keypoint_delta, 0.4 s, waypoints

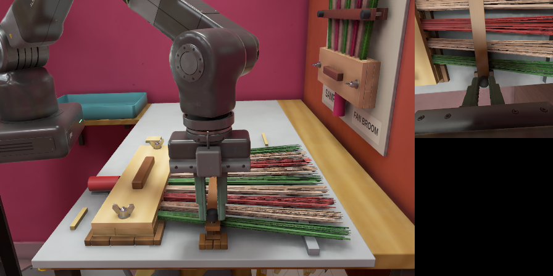R -3 280 450, 0 100 0, 100 0 -5, 17. Base. Camera 349, -1 34 94, 100 4 0

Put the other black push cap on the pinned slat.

R501503500489501501509501500 B500500500
